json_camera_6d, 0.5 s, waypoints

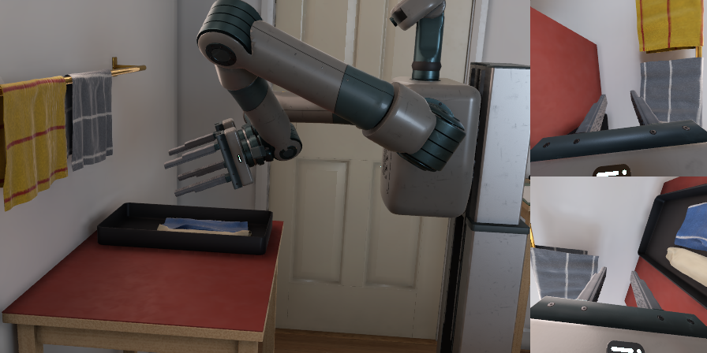R -217 -31 1488, -94 33 -2, 31 92 25, 56. L -202 4 1335, -95 32 -3, -31 -92 -25, 56. Base. Camera 539, 3 -97 -23
{"right": {"position": [-0.217, -0.031, 1.488], "rotation": [-0.101, -0.231, 0.968, 0.311, 0.916, 0.252], "gripper": 0.056}, "left": {"position": [-0.202, 0.004, 1.335], "rotation": [0.105, 0.230, -0.968, -0.307, -0.918, -0.251], "gripper": 0.056}, "base": [0.000, 0.000, 0.000]}

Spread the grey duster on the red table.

{"right": {"position": [-0.285, -0.053, 1.424], "rotation": [0.108, -0.223, 0.969, -0.304, 0.920, 0.246], "gripper": 0.056}, "left": {"position": [-0.301, -0.019, 1.275], "rotation": [-0.103, 0.219, -0.970, 0.299, -0.923, -0.240], "gripper": 0.056}, "base": [0.000, 0.000, 0.000]}
